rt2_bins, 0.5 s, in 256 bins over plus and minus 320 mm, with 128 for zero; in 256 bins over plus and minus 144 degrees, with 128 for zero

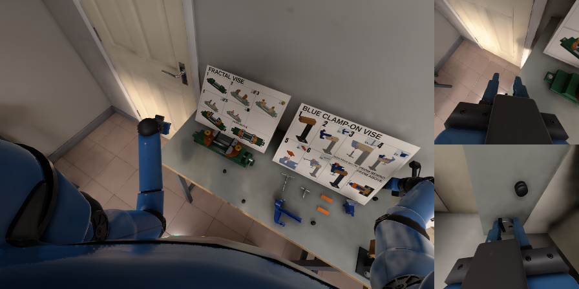R 556 -634 918, 43 0 -90, 1 100 0, 29. L 576 387 1028, 63 22 -74, 8 -97 -22, 34. Base. Camera 98 16 1716, 53 12 -84, 22 -97 0

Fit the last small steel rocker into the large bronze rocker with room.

0 126 126 132 128 128 128 204 128 128 128 128 128 128 164 128 128 128
